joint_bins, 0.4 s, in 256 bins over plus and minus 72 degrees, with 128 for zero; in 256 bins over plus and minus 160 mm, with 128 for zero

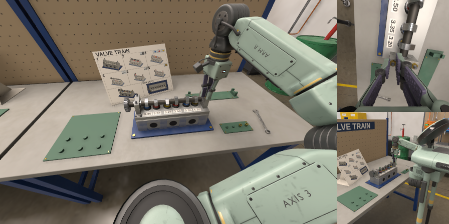R joints 86 112 -66 99 -63 108 -77, 606 -223 176, 0 0 -100, 99 16 0, 12. Torso joints 587. Base. Head -7 45. Camera 237 -10 459, 70 -9 -70, -12 -99 0

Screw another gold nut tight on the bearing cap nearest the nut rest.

127 128 128 128 128 128 217 20 129 128 128 128 128 128
